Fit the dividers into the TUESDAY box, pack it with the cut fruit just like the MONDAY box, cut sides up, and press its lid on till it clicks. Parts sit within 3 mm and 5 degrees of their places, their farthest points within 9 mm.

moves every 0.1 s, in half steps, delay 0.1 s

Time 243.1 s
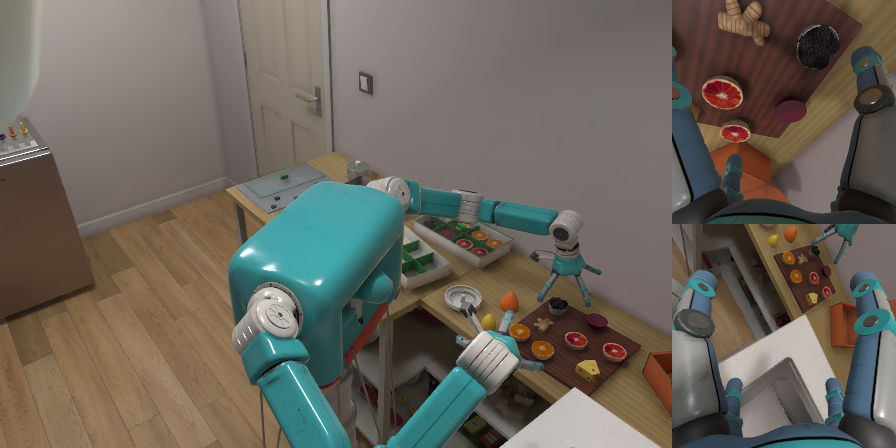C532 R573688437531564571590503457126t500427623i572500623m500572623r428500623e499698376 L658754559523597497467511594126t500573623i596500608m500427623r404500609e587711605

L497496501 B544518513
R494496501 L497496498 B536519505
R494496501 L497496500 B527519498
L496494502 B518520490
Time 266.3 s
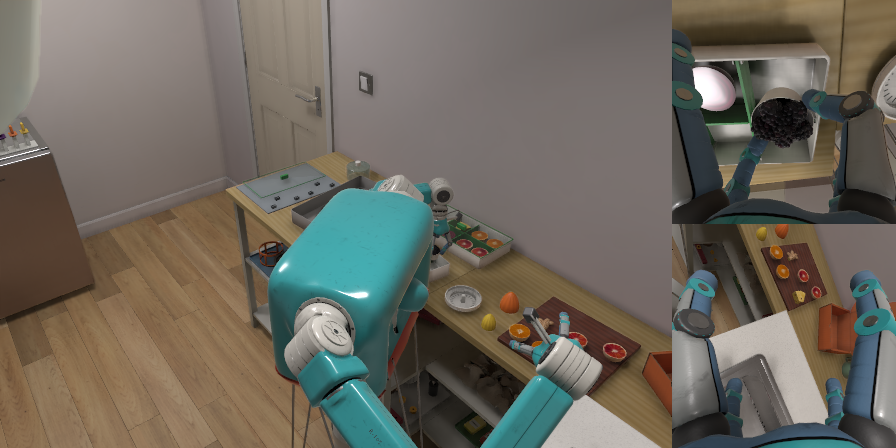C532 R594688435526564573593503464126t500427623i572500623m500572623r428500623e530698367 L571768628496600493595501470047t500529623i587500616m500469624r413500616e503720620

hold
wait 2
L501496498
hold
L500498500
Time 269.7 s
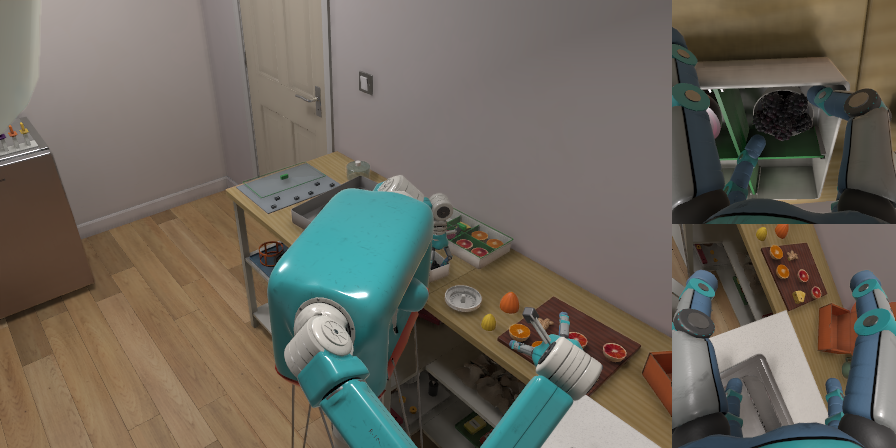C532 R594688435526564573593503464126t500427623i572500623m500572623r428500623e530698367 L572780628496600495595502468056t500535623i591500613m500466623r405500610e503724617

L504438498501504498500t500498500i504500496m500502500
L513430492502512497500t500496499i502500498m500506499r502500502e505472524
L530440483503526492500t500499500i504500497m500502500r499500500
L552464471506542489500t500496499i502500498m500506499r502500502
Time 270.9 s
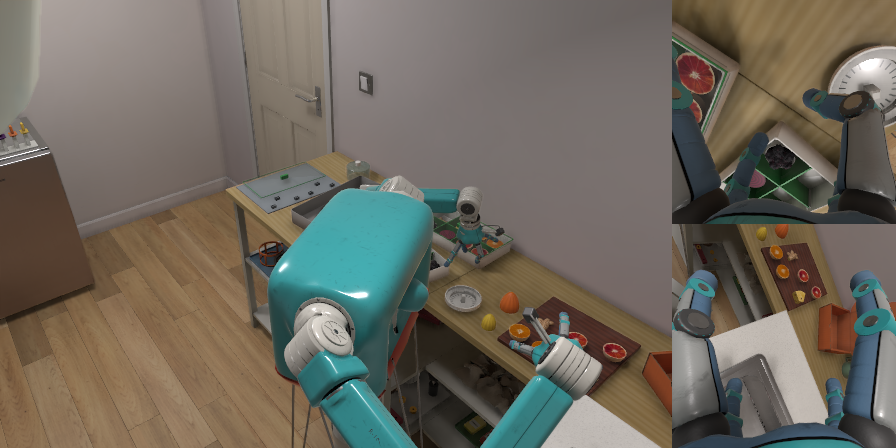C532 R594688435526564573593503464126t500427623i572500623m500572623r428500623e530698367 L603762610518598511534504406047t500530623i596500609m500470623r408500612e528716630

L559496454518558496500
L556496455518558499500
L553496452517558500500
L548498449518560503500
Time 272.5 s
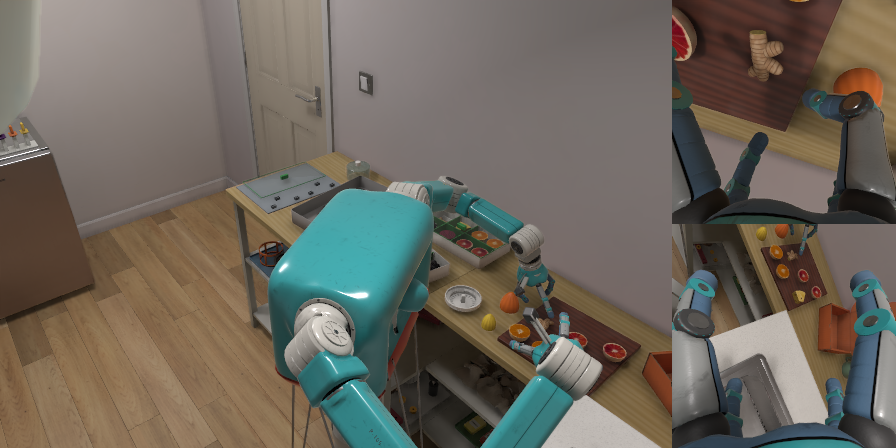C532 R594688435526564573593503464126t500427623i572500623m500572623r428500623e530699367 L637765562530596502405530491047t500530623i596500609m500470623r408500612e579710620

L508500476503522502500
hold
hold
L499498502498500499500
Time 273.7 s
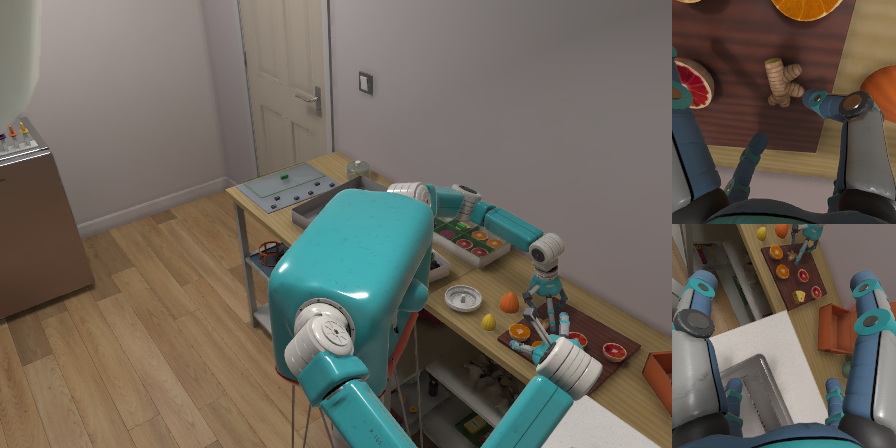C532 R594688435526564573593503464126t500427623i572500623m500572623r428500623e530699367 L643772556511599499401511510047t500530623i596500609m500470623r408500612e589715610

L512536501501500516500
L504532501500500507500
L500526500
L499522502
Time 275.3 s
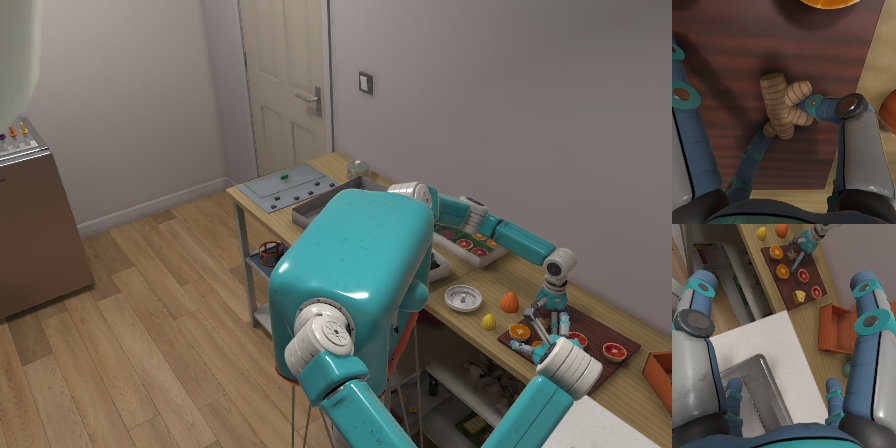C532 R594688435526564573593503464126t500427623i572500623m500572623r428500623e530699367 L645784556501600499400501510038t500525623i594500611m500474623r409500613e590719605

hold
hold
L500476500
L498454499
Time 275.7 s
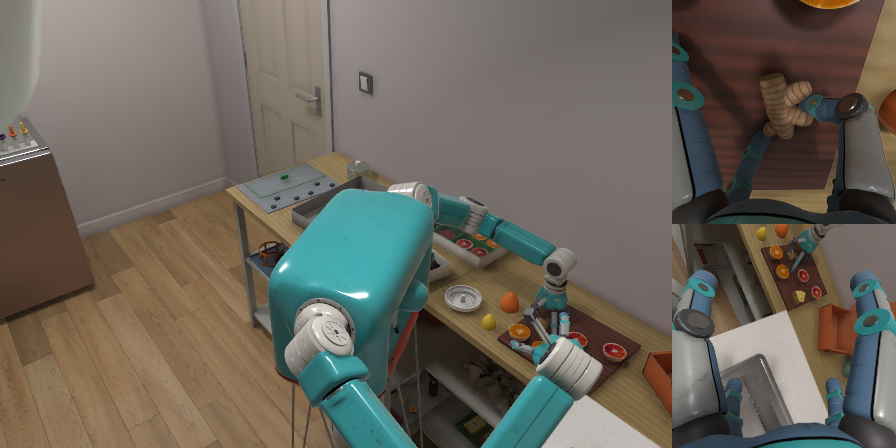C532 R594688435526564573593503464126t500427623i572500623m500572623r428500623e530699367 L645782556501600499400501510038t500525623i593500612m500473623r410500614e591718605

L498438499
L499434502501506498500
L497436510501524496500
L497444518501542496500
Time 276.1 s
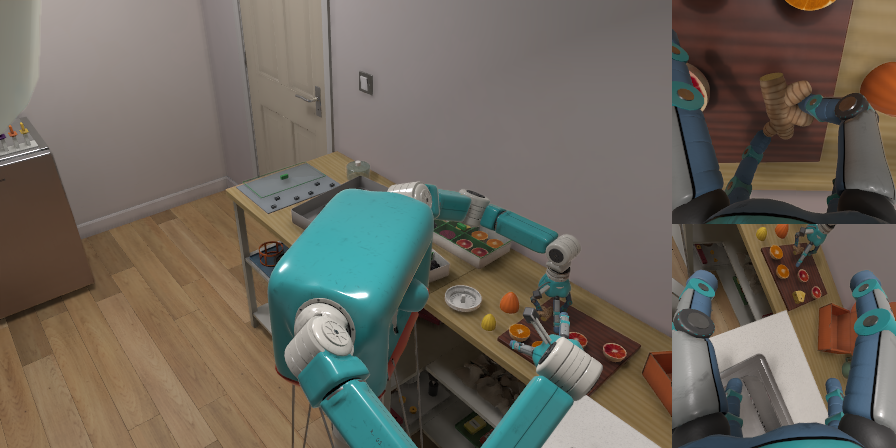C532 R594688435526564573593503464126t500427623i572500623m500572623r428500623e530699367 L645771556502600499401502514038t500525623i593500612m500473623r410500614e592714607

L496458522504552495500
L495470524505554494500
L495480524505556494500
L495484524505554494500
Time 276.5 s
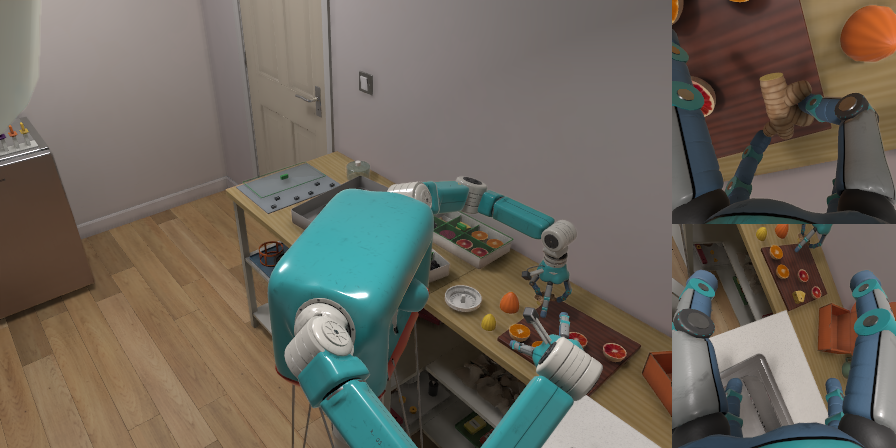C532 R594688435526564573593503464126t500427623i572500623m500572623r428500623e530699367 L645762562508600500417507555038t500525623i593500612m500473623r410500614e590705615

L495488524505552494500
L497490520506548495500
L496492515505536496500
L497494510504522498500
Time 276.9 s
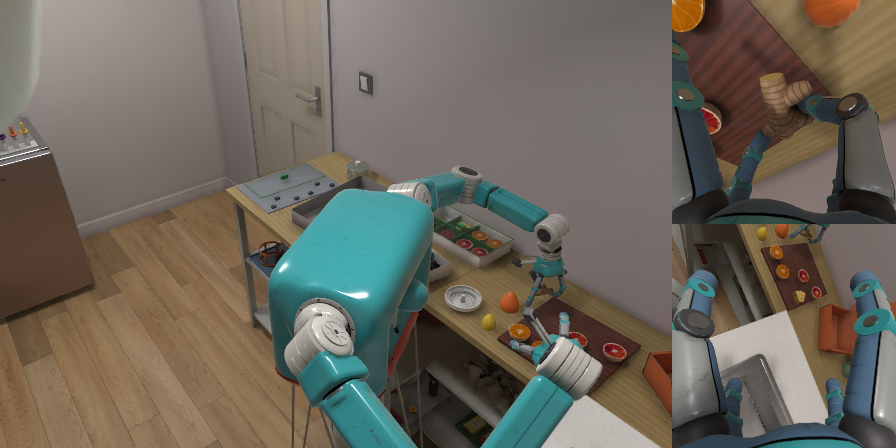C532 R594688435526564573593503464126t500427623i572500623m500572623r428500623e530699367 L644761566513599500440507580038t500525623i593500612m500473623r410500614e587700619

L498496506501512498500
hold
hold
L498498499
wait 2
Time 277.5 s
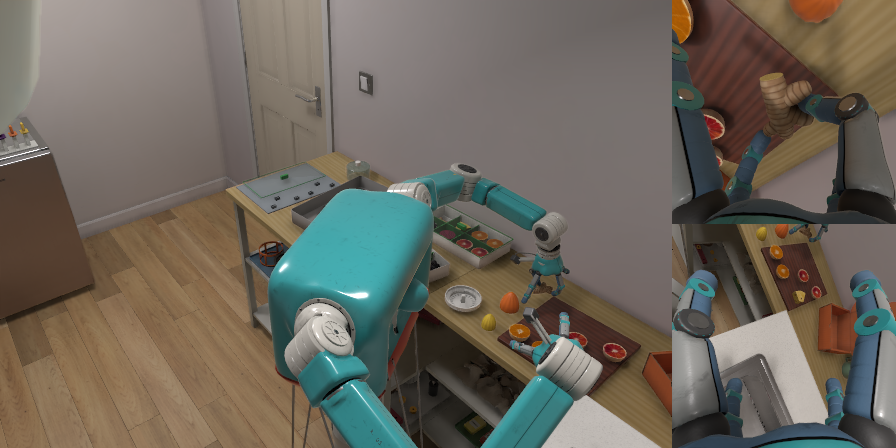C532 R594688435526564573593503464126t500427623i572500623m500572623r428500623e530699367 L644761567514599500445507583038t500525623i593500612m500473623r410500614e587699620

hold
L497498500
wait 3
B498500500
B491500500
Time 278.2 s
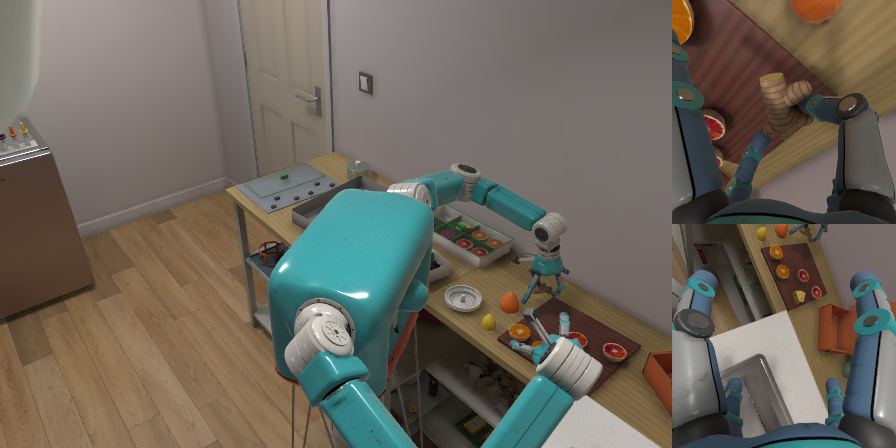C532 R594688435526564573593503464126t500427623i572500623m500572623r428500623e530699367 L644761567514599500445507583038t500525623i593500612m500473623r410500614e587699620

B481500500
B471500500
B461500500
B453500501
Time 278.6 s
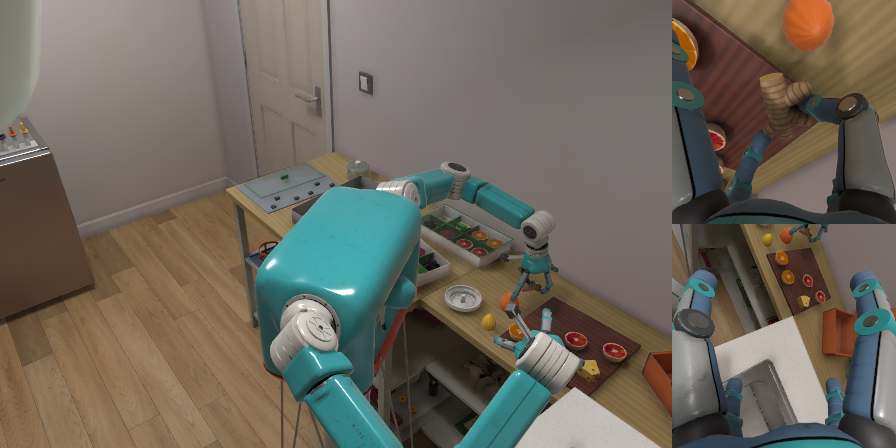C532 R585688438526564573593503464126t500427623i572500623m500572623r428500623e523699371 L635761570513599500445507583038t500525623i593500612m500473623r410500614e579699623

B446500501
B440500501
B436500501
B433500501
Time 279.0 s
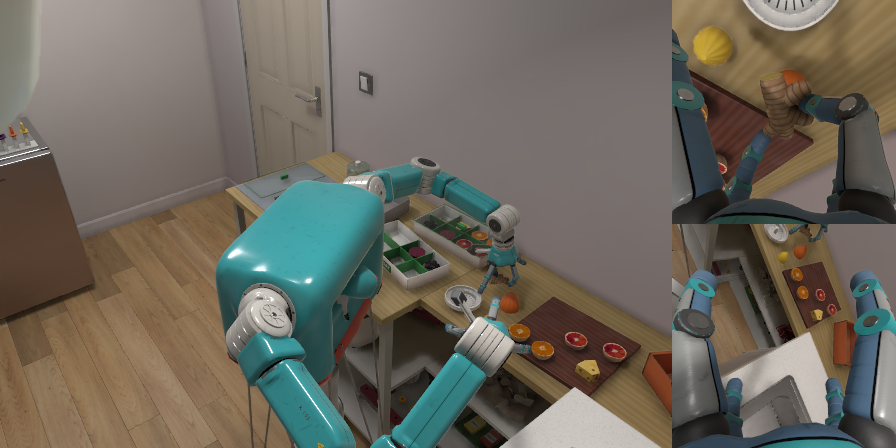C532 R560688449526564573593503464126t500427623i572500623m500572623r428500623e496699382 L609761581514599500445507583038t500525623i593500612m500473623r410500614e552699634

B431500502
B432500502
B435500502
B438500502
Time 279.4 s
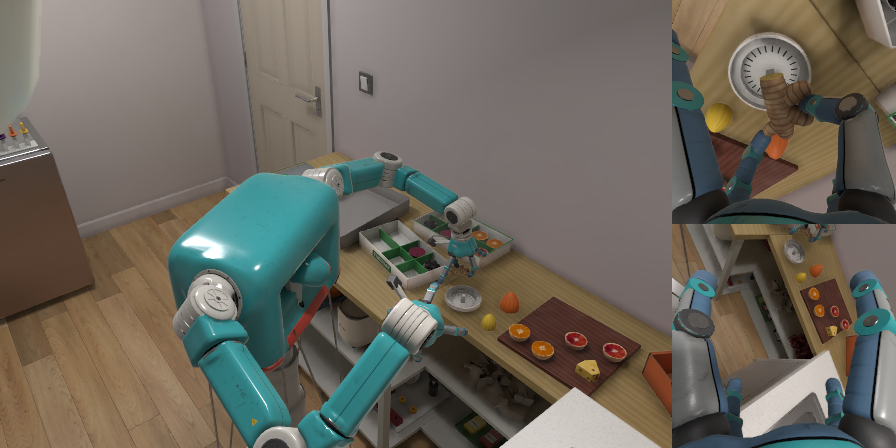C532 R536688460526564573593503464126t500427623i572500623m500572623r428500623e475699391 L585761592514599500444507583038t500525623i593500612m500473623r410500614e531699643

B443500502
B450500501
B459500501
B468500501
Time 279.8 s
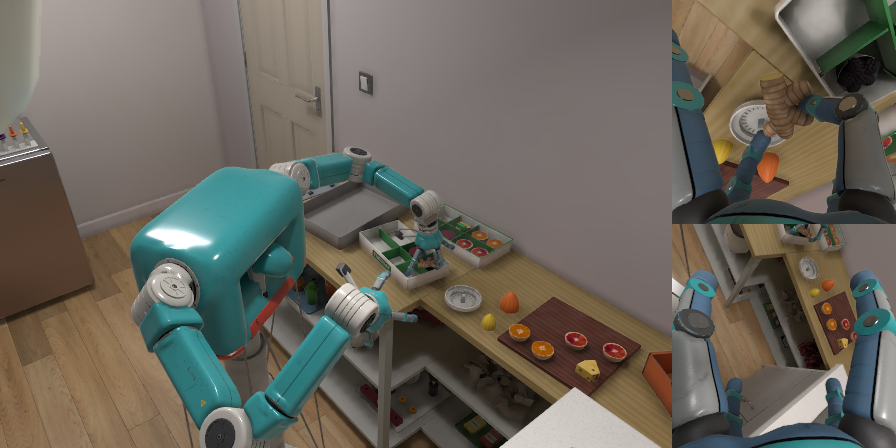C532 R512688470526564573593503464126t500427623i572500623m500572623r428500623e449699402 L561761602514599500444508583038t500525623i593500612m500473623r410500614e505699654

B477500501
B488500501
hold
hold
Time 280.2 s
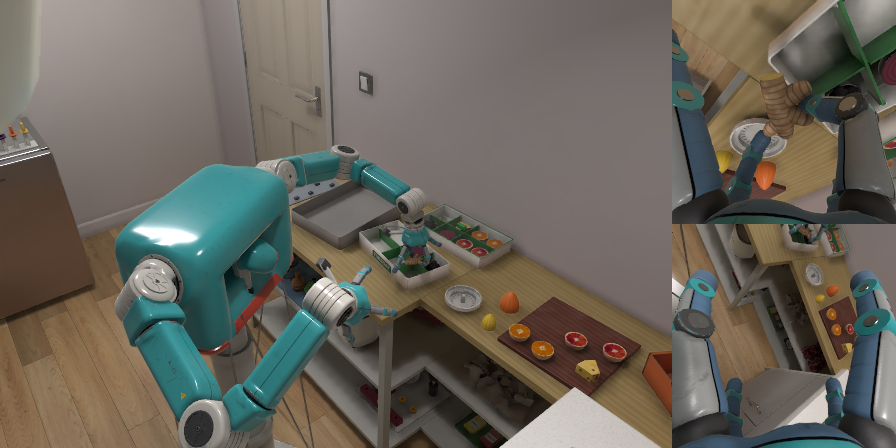C532 R507688472526564573593503464126t500427623i572500623m500572623r428500623e443699405 L556761604514599500444508583038t500525623i593500612m500473623r410500614e499699657

hold
L496496502
hold
hold
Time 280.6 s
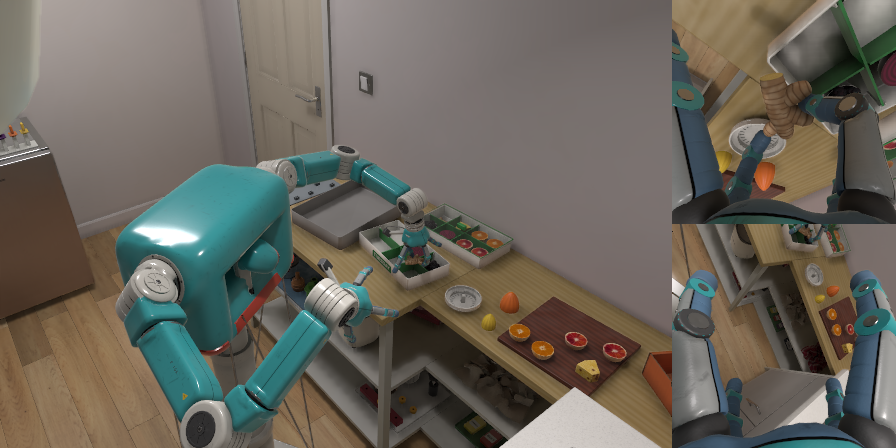C532 R507688472526564573593503464126t500427623i572500623m500572623r428500623e444699405 L555761605514599500444507583038t500525623i593500612m500473623r410500614e498699657

hold
L499498504500512503500 B500500500
L499500512504528505500
L498502519505542506500
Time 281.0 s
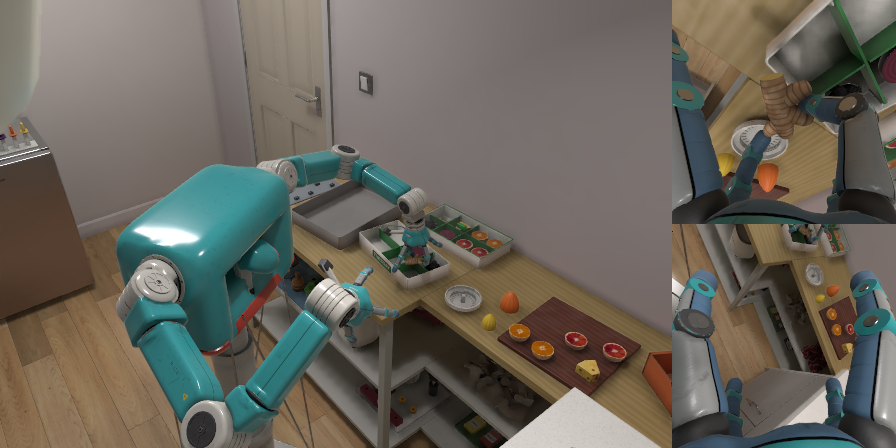C532 R507688472526564573593503464126t500427623i572500623m500572623r428500623e444699405 L556761605512599500449506586038t500525623i593500612m500473623r410500614e498699657

L499504522503554510500
L500508523504560511500
L499510524504560511500
L497516523502562511500
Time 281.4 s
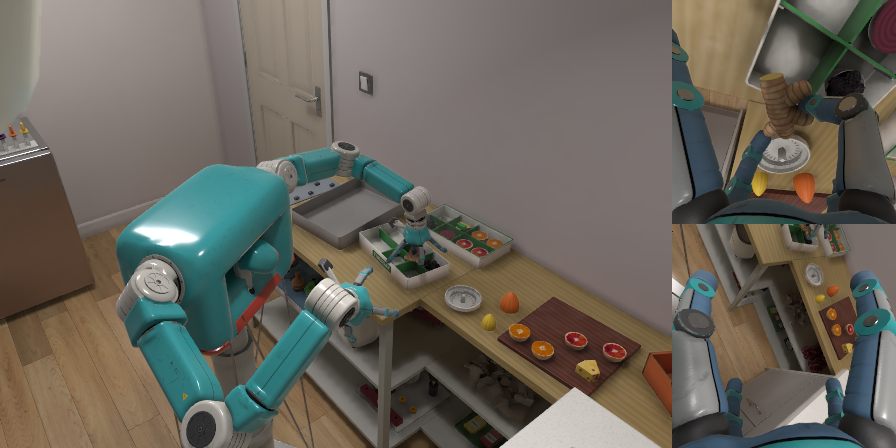C532 R507688472526564573593503464126t500427623i572500623m500572623r428500623e444699405 L556763610507600500487501599038t500525623i593500612m500473623r410500614e498697658

L499524522500560510500
L499532517500544507500
L499534512499528504500
L498522506500514503500
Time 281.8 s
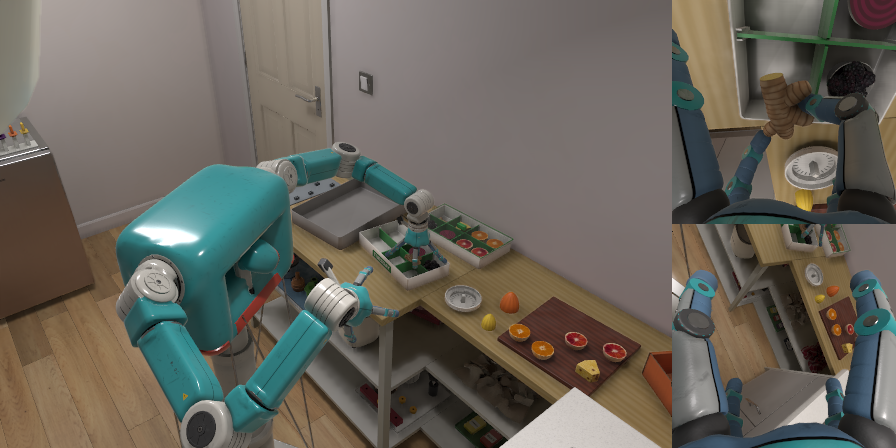C532 R507688472526564573593503464126t500427623i572500623m500572623r428500623e444699405 L556769614501600499524501597038t500525623i593500612m500473623r410500614e498697657

hold
L500496500501500498500
hold
L497498500
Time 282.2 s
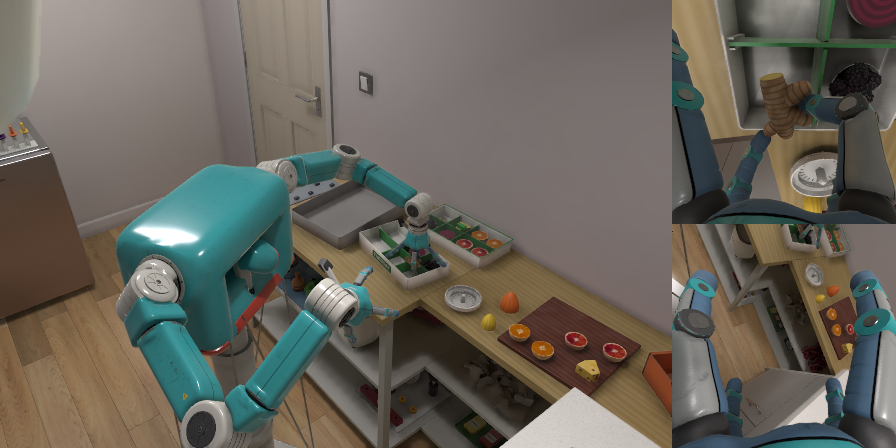C532 R507688472526564573593503464126t500427623i572500623m500572623r428500623e444699405 L556771614500600499528501596038t500525623i593500612m500473623r410500614e499699657

L489510504498500499500
L483524509498502499500
L484536508498502499500
L489542504498502499500
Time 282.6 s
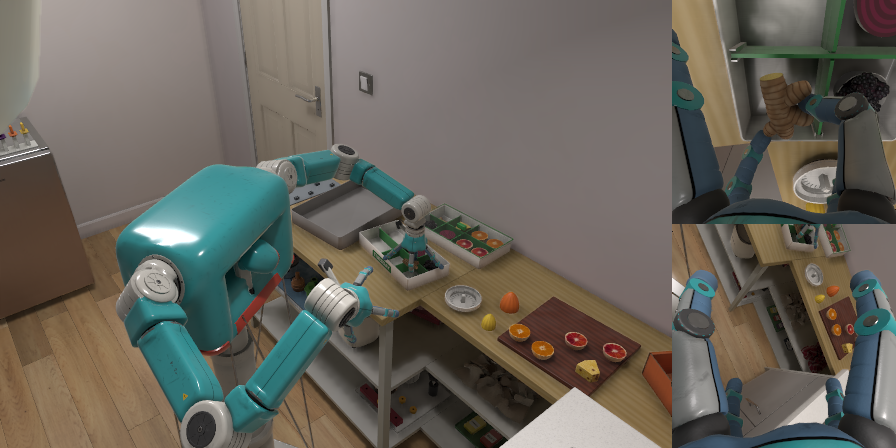C532 R507688472526564573593503464126t500427623i572500623m500572623r428500623e444699405 L553776615501600498529501596038t500525623i593500612m500473623r410500614e497700658

L495542504
L498536503
L498528499
L499518502500500500500t500499500m500503499r498500499
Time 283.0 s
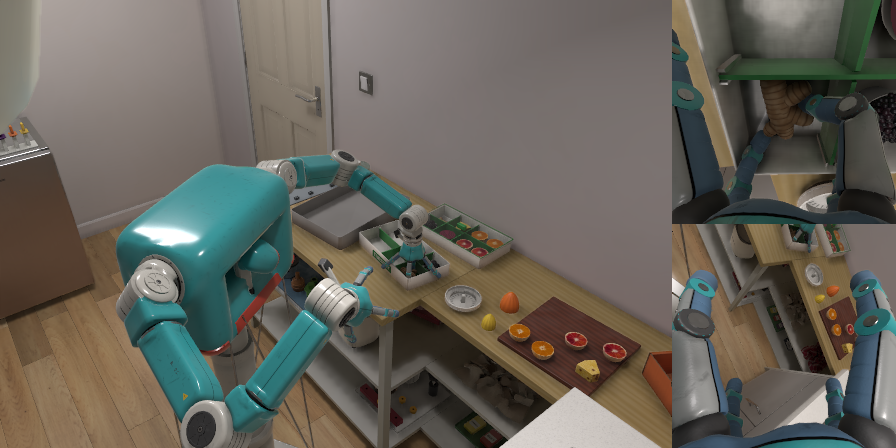C532 R507688472526564573593503464126t500427623i572500623m500572623r428500623e444699405 L553785616501600498529502596038t500525623i593500612m500474623r410500614e496705656

L498508499m500501500r499500500
Lt500501500m500499500
Lt500501500m500497500
hold
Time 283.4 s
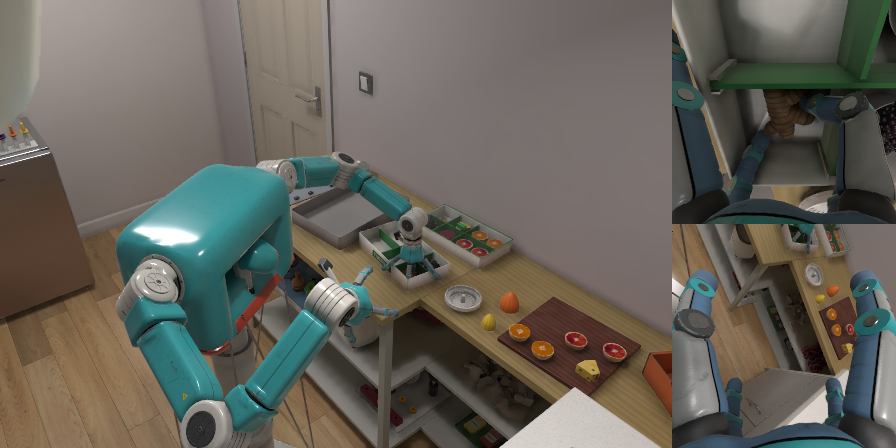C532 R507688472526564573593503464126t500427623i572500623m500572623r428500623e444699405 L553786616501600497529502596039t500527623i593500612m500474624r409500613e496706656

hold
L497498498
L498486496t500500499
L498474496m500496500
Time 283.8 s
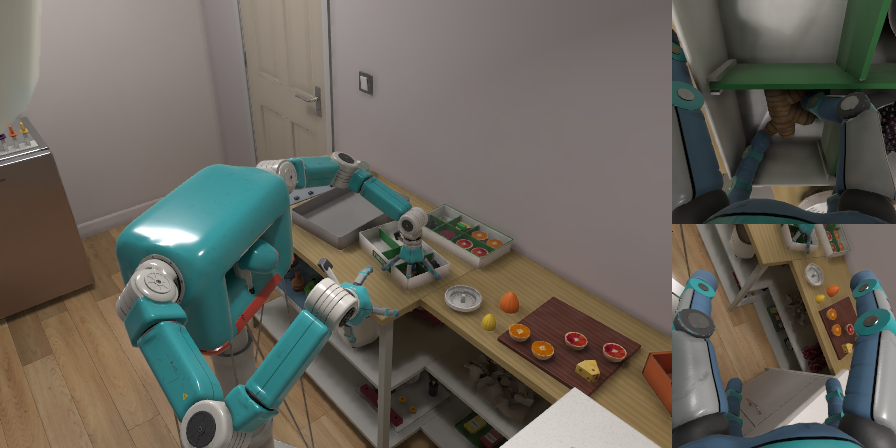C532 R507688472526564573593503464126t500427623i572500623m500572623r428500623e444699405 L553785616501600497529502596041t500528623i593500612m500473623r410500614e496705656

L497476500500498500500m500496500
L496490505497498500500t500497500i503500497m500504500r493500494
L497498508497498500500t500490501m500512500
L495498506497498500500t500490501i503500497r494500495
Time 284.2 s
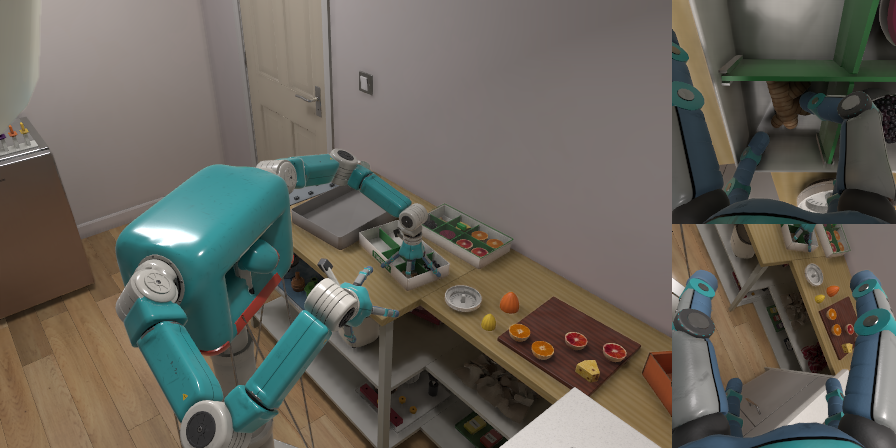C532 R507688472526564573593503464126t500427623i572500623m500572623r428500623e444699405 L552783616501600496528504596036t500524623i593500611m500475624r407500611e495703658

L495498506497498500500t500490500m500512499
L496498505497498500500t500497499i502500498m500505498r500500499
L498498503499498502500t500497500i503500497m500503500r499500499
Lt500498499m500503499r500500499
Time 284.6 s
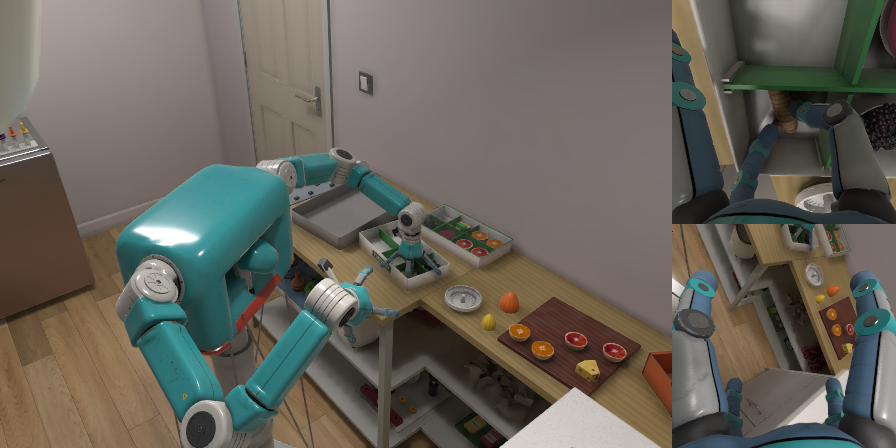C532 R507688472526564573593503464126t500427623i572500623m500572623r428500623e444699405 L552783617500600494527505596018t500516623i593500612m500484622r405500610e495703658

Li502500498r502500502
Lt500499500i504500497m500501500r499500500
Lt500499500i502500498m500502500r501500502
Lt500501500i504500497m500501500r499500499
Lt500499499i502500498m500502499r501500501
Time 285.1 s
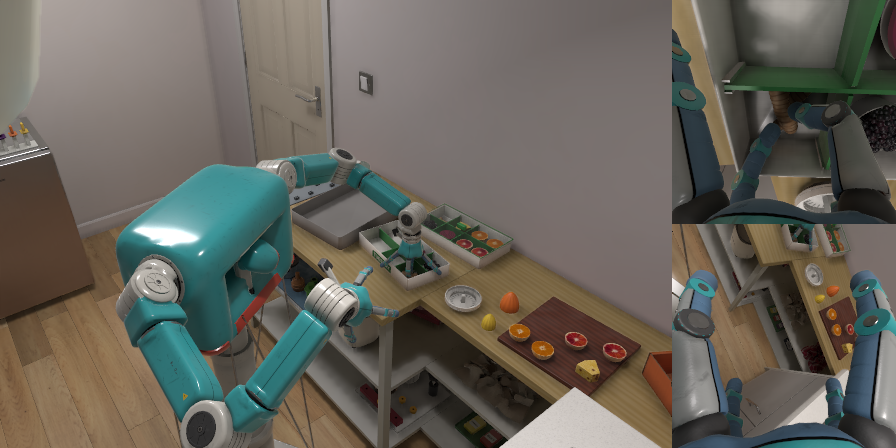C532 R507688472526564573593503464126t500427623i572500623m500572623r428500623e444699405 L552783617500600494527505596013t500514622i593500611m500487622r405500609e495703658

Lt500499500i503500497r499500499
L498496499498500499500i502500499r502500501
L500498500498498493500i501500499m500501500
L502500501497496488500r501500501
L502504501497496488500i499500501r499500499
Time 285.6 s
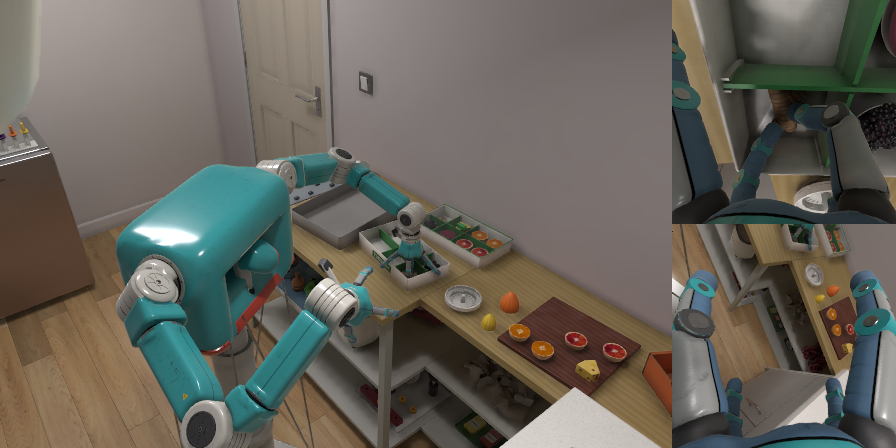C532 R507688472526564573593503464126t500427623i572500623m500572623r428500623e444699405 L552783617503600493526506596011t500513622i593500611m500488622r409500613e494703659

L502504501t500501501i503500497m500498502r495500495
L500502497500506500500r496500496
L502500491502512507500m500498501
L502498491503516510500i502500498
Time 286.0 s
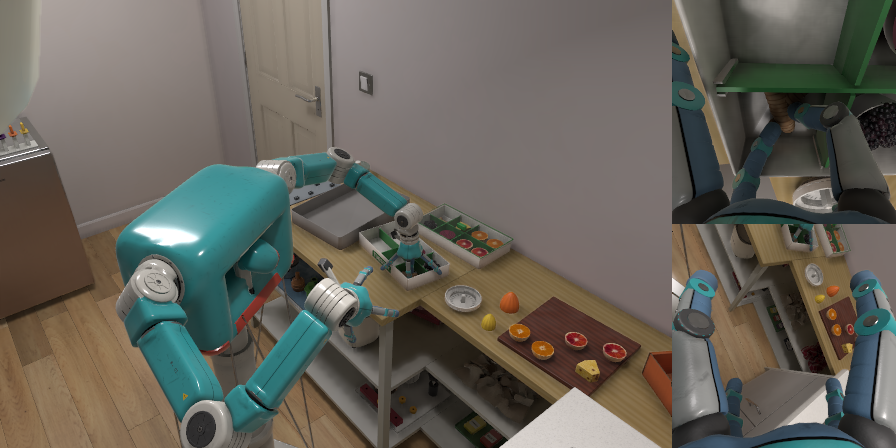C532 R507688472526564573593503464126t500427623i572500623m500572623r428500623e444699405 L553784616505600493529505596014t500514623i593500611m500487623r405500609e494703659

L500498490503516510500i502500498
L500498490504516511500i502500498
L500498490504516511500
L500498493i502500498
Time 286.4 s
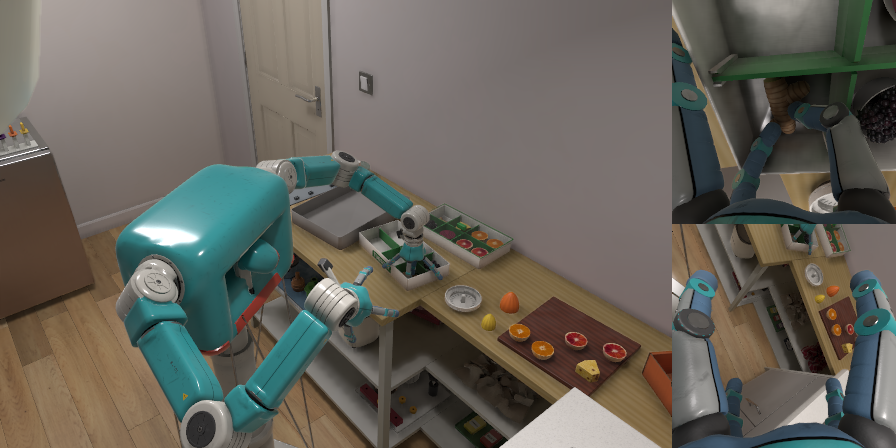C532 R507688472526564573593503464126t500427623i572500623m500572623r428500623e444699405 L553784614498600495539505592014t500514623i592500612m500487623r404500609e497705656

Lt500502499i504500496m500497500
L499492502
L499484502t500502500
L500468500
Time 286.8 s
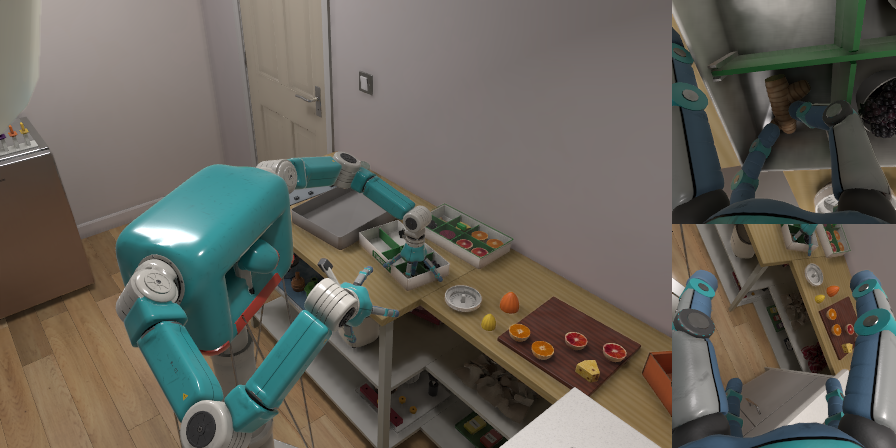C532 R507688472526564573593503464126t500427623i572500623m500572623r428500623e444699405 L553782614496600496541505591018t500516623i592500612m500485623r404500609e498704655

L498456499
L498452499
L497456500
L499474502t500499500
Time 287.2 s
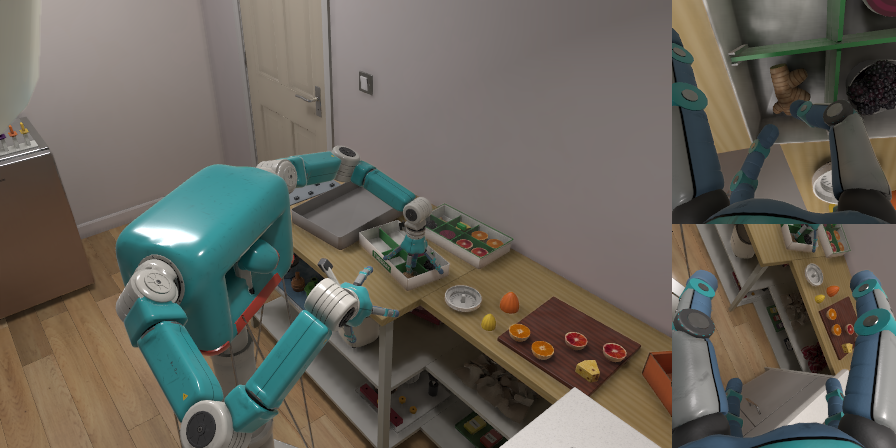C532 R507688472526564573593503464126t500427623i572500623m500572623r428500623e444699405 L553775613496600496541505591019t500516623i592500612m500484623r404500609e498700657

L500490500
hold
hold
L502470491499496494500t500505500m500496500
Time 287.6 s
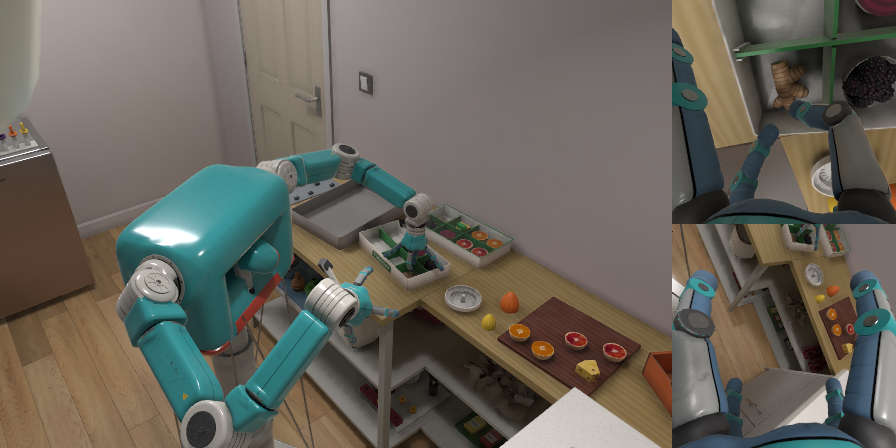C532 R507688472526564573593503464126t500427623i572500623m500572623r428500623e444699405 L553773613496600496541505591018t500515623i592500612m500484623r404500609e498699657

L509444479500490487500t500513500m500487500
L517446461500480477500t500521500m500480500
L524464443499472469500t500521500m500478500
L528478433497468465500
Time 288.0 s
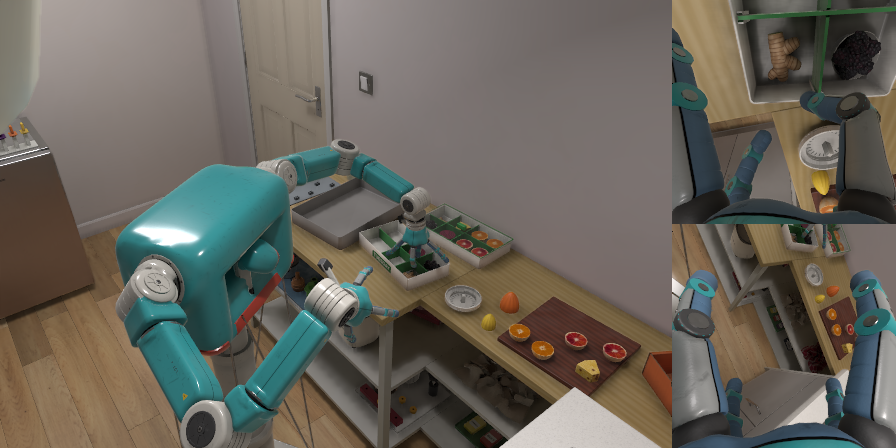C532 R507688472526564573593503464126t500427623i572500623m500572623r428500623e444699405 L556764607509600496531501595047t500531623i592500612m500471623r404500609e498695658

L530486435495466464500
L527490438489458469500
L525490441484452475500t500501500
L523492447481446483500
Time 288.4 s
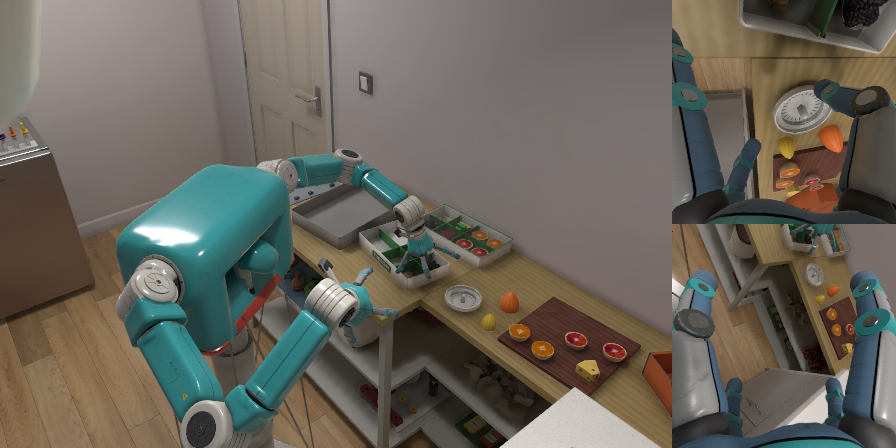C532 R507688472526564573593503464126t500427623i572500623m500572623r428500623e444699405 L562761593533594496503503600069t500541623i592500612m500459623r404500609e501701654

L520494455477444487500
L519496459475442493500
L516498462472442497500
L515498467473440499500
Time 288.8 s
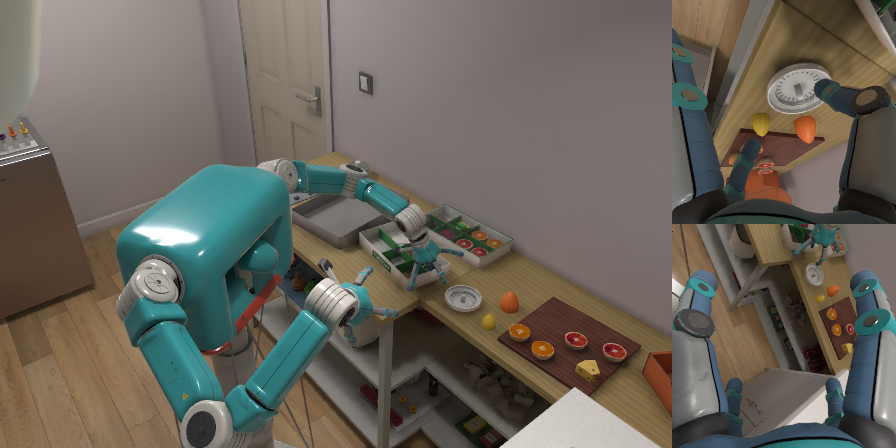C532 R507688472526564573593503464126t500427623i572500623m500572623r428500623e444699405 L567760583540591496462521590070t500541623i592500612m500459623r404500609e504711647

L513498470474442501500
L513498470473442502500
L512500471472442504500
L511500476474442505500
